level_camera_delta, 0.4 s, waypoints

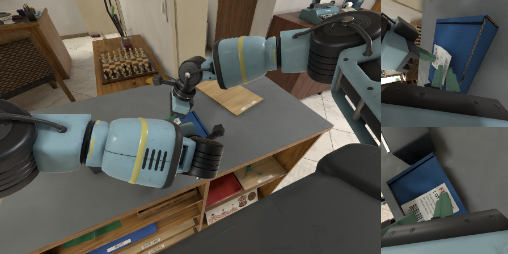R -77 427 427, -42 91 -4, -11 0 99, 0. L -40 418 349, -32 58 75, 23 81 -54, 10. Base. Head -24 47. Camera 1367, 0 73 68, 100 0 0

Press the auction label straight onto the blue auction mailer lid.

R500506501500500500500 L502496496500500500510 B500500500
